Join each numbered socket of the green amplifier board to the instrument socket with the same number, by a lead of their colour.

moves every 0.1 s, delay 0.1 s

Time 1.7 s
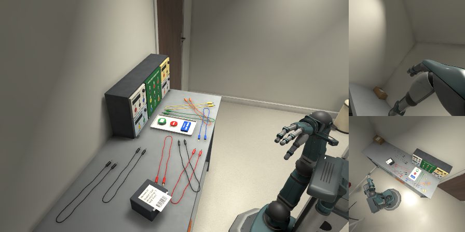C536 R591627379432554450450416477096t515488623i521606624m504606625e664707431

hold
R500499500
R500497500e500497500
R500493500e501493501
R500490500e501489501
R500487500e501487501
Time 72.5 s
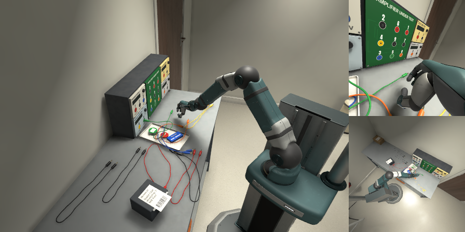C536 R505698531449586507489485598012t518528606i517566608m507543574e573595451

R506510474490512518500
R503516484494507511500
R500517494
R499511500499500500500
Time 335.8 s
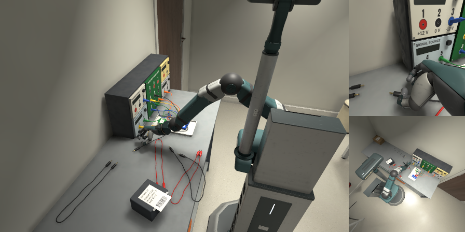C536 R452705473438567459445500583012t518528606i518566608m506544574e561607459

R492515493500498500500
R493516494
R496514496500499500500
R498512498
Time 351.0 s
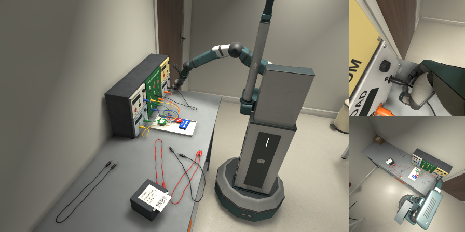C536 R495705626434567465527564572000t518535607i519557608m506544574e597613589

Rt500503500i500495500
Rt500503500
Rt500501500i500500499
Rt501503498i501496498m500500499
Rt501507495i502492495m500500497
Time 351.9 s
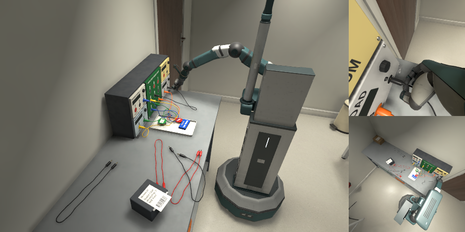C536 R495705626434567465527564572000t518537606i520551608m506544571e597614589

R492499502m500500497
R490499503m500500497
R490500503m500500497
R491499502
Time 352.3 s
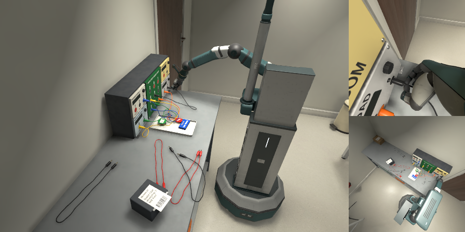C536 R493705626434567465528564572000t515538605i520551608m506544567e596616590

R490499502m500500497
hold
hold
R492499502m500501499
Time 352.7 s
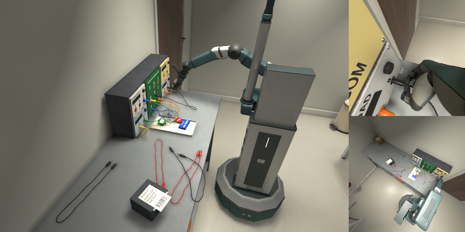C536 R493705626434567465528564571000t515538605i520551607m506544564e595617590

R494499502t504506497i501495496m500500502
R496499501500500500500t503498500i499505499m500500506
R498499501t502493501i498512500m500498508
R500500500t502492502i498513501m500499508
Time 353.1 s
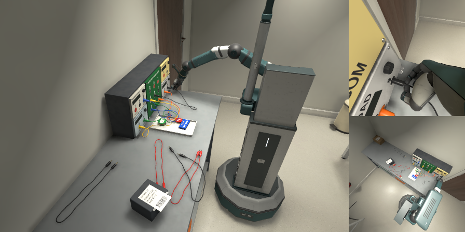C536 R493705626434567466528564571000t516536605i519554606m506544567e596616590

R503500500t501492503i498512502m500500505
R508494500500500499500t501494502i499504501m500500502
R514488500t500499500m500501502
R518483499500501500500i500498500
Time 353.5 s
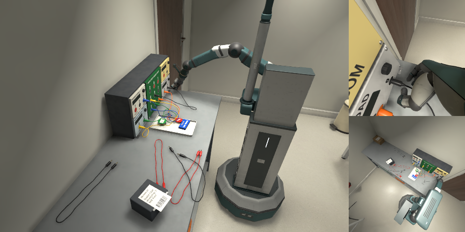C536 R495703627434567466528564571012t518528607i517566608m506543573e597614590

R522479497t500500499i500500499
R528475494500501500500
R533471491i500501500
R533470489
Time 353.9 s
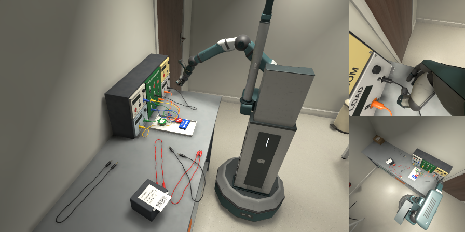C536 R506694625433567467529564571011t518528606i517566607m506544574e605602587

R529473490
R521480493500501499500
R513486495
R506493497
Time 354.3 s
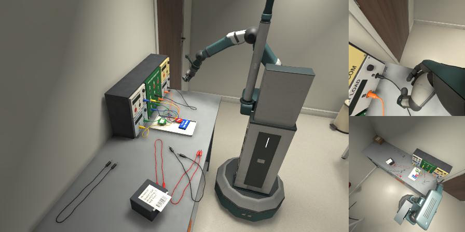C536 R517683621433567468530564571012t518528606i517566608m506544575e616589583

R502498498
hold
R500500500500500500500
hold
B497500500
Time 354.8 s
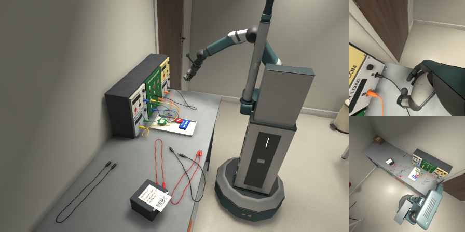C536 R518682621433567467530564571012t518528606i517566608m506544575e618588582

B492500500
B486500500
B481500500
B476500500
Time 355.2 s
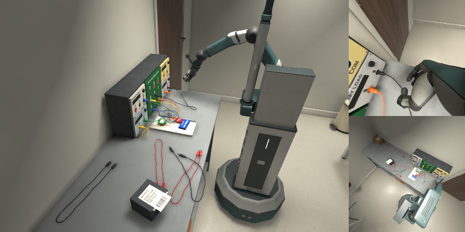C536 R517682617433567467530564570012t518528606i517566608m506544575e617588579

B471500500
B465500500
B460500500
B456500500
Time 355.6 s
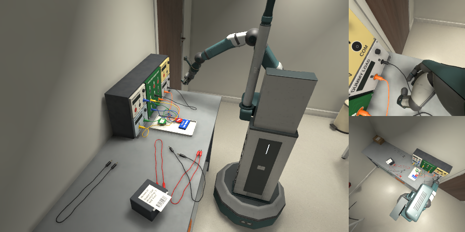C536 R513682603433567467530564570012t518528606i517566608m506544575e613588567

B452500500
B448500500
B444500500
B440500500
